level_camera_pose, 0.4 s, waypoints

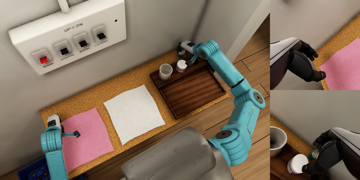R 256 1080 658, -4 100 -1, -45 -1 89, 65, tips 16 7 125, 21 87 126, 4 86 126. L -330 1050 267, 0 100 0, 46 0 -89, 46, tips 15 -16 125, 21 -78 125, 4 -77 125. Base. Camera 1214, 0 92 40, 100 0 0
R564770414496600499455499589065t500500500i500500500m500500500 L417762317500600500546500411046t500500500i500500500m500500500 B500500500

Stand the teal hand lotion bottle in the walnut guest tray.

R563763420490599500498499600064i500501500m500501500 L417762317500600500546500411047i500500501m500500501
